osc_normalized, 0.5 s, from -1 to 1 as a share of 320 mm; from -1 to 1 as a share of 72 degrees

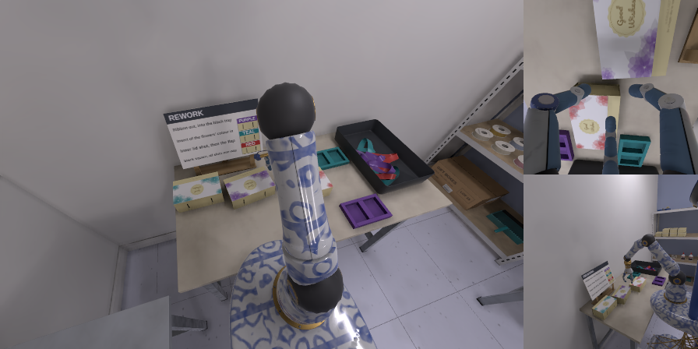R 495 -88 134, -5 2 -100, 89 -45 -5, 62, tips 0 -41 147, 33 19 147, -33 19 147. Base. Camera 13 129 775, 60 -18 -78, -29 -96 0

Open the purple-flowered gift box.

[0.164, 0.324, 0.007, 0.016, 0.034, 0.371, 0.34, 0.000, 0.007, 0.000, -0.002, -0.001, 0.000, -0.001, 0.001, 0.000, 0.000, 0.000, 0.000]
